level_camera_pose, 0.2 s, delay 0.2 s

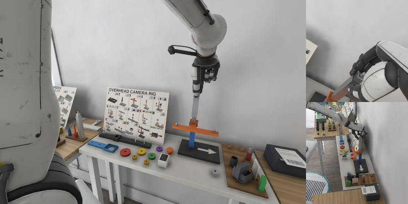R 209 150 627, 8 98 19, 37 -21 90, 21, tips 22 44 176, 34 85 178, 9 86 177, -15 61 79, -31 60 72. Camera 481, 0 31 95, 100 -1 0
R552538407508598519537479590021t500500500i500500500m500500500r500500500l500500500

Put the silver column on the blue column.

R552540407508598519537479590006t504531489i497484494m500488495l501500500
